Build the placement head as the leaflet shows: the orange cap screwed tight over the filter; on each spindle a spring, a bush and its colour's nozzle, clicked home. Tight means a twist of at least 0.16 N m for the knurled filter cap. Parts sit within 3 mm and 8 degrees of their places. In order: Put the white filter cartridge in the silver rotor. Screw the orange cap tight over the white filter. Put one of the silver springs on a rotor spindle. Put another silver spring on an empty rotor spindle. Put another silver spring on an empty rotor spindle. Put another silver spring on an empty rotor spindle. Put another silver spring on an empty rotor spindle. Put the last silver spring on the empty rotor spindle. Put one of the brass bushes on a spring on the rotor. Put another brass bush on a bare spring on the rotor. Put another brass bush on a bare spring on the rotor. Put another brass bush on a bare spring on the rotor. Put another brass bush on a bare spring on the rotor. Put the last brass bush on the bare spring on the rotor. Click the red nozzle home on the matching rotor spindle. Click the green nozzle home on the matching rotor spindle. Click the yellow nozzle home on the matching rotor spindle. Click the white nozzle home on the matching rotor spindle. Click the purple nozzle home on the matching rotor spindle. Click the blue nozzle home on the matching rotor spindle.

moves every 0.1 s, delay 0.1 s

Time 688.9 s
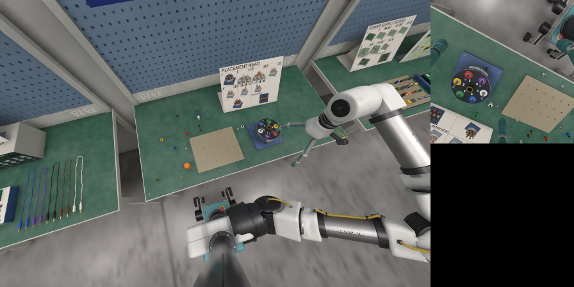C569 R587651305500600500403500474175t500404700i583548700m417548700e625594225

R499499499
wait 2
Re503500501
Re504498501
Re505495501
R499500498e506494502
Re507492502
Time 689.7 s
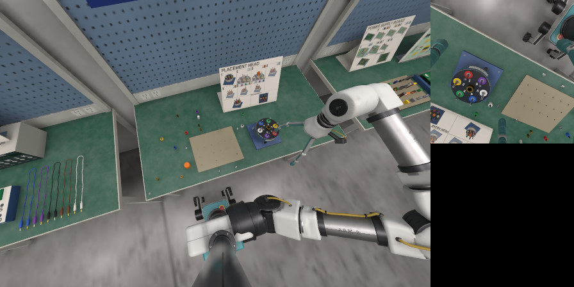C569 R587653307500600500403500474175t500404700i583548700m417548700e625594227

R499500499e507491502
Re508489502
Re508488502
Re509487503
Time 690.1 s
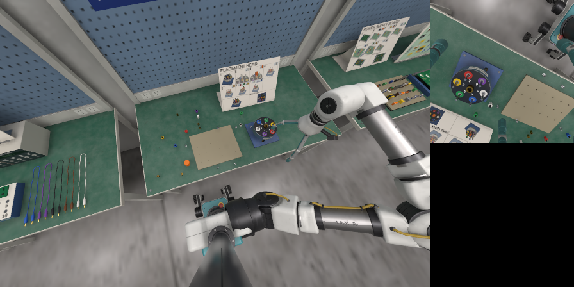C569 R585659313500600500403500474175t500404700i583548700m417548700e625595234

Re509486503
Re509485503
Re509484503
Re509484504
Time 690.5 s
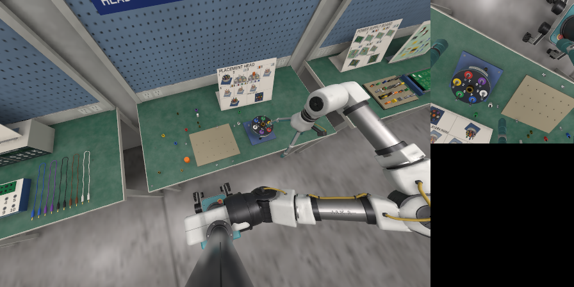C569 R583667320500600499403500474175t500404700i583548700m417548700e625598242

Re509484504
Re509484504
Re509484504
R499499499e508483504
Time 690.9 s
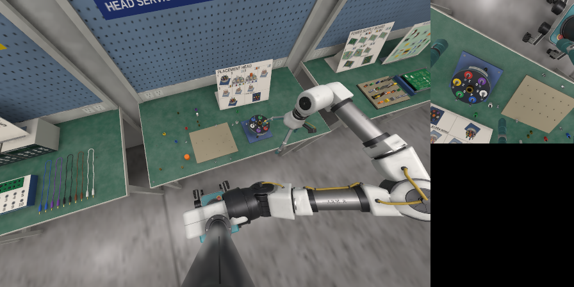C569 R581674327500600499403500474175t500404700i583548700m417548700e625601249

Re508483504
Re508483504
Re508483505
Re508483505
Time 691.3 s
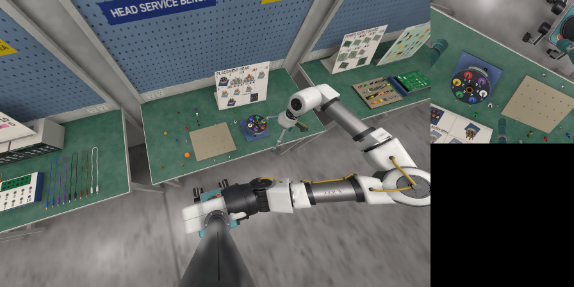C569 R580685333500600500403500474175t500404700i583548700m417548700e626603258

Re507483505
Re506483505
Re506484505
Re506484505
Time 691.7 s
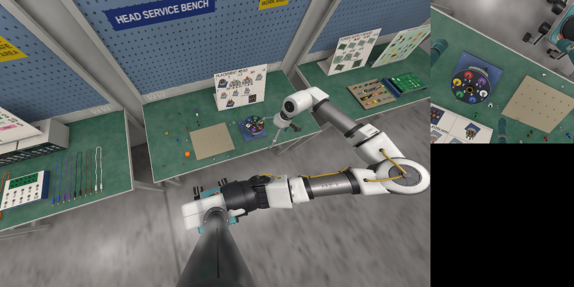C569 R578694337500600500403500474175t500404700i583548700m417548700e627606264

R499498499e506484505
Re505484505
Re505484505
Re505484505
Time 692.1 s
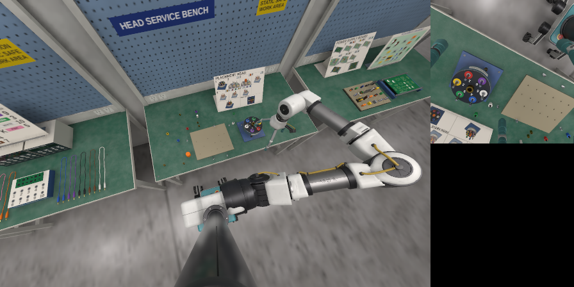C569 R578702339500600500403500474175t500404700i583548700m417548700e627609269

Re505484506
Re504484506
R499498499e504486505
Re503489504
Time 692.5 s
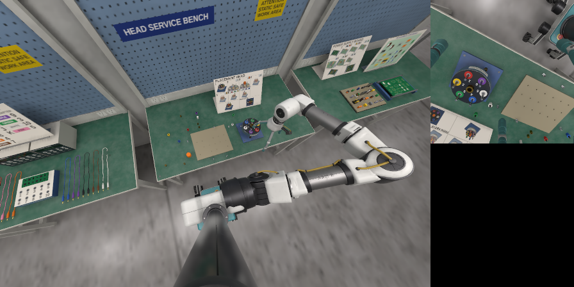C569 R577710341500600500403500474175t500404700i583548700m417548700e628613272

Re503491503
R499498498e502492502
Re502493501
hold
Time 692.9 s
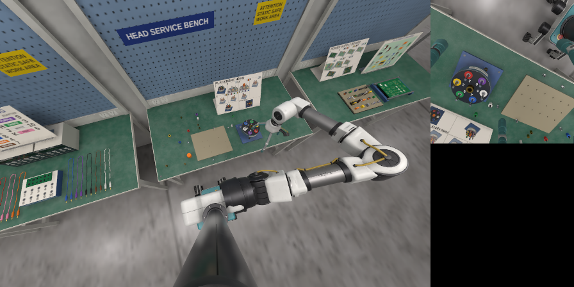C569 R577715341500600500403500474175t500404700i583548700m417548700e629615274

hold
hold
hold
hold
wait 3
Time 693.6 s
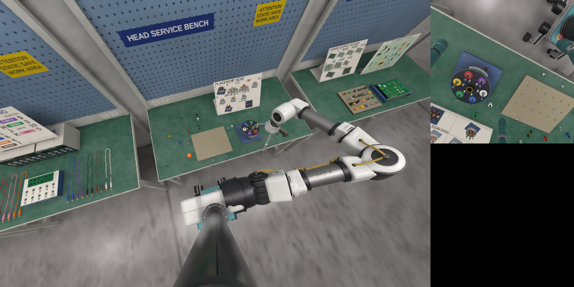C569 R577717341500600500403500474175t500404700i583548700m417548700e629616275

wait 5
R498506508501503501500
R497514519502506502500
R496525532504511505500
R496531540506516507500
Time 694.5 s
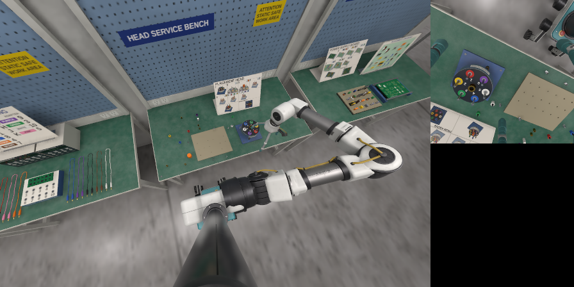C569 R577720345499600501403499477175t500404700i583548700m417548700e629618277

R496534543507519509500
R496534542507521510500
R496533541507522511500
R496532540506522511500
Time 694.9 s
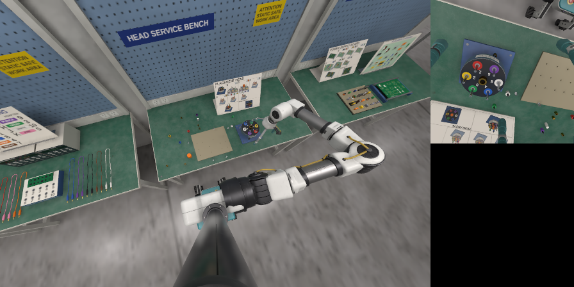C569 R575731359490599508401490498175t500404700i583548700m417548700e631629283

R496532540506522512500
R496533540505522512500
R495534542505521513500
R495535544504520512500
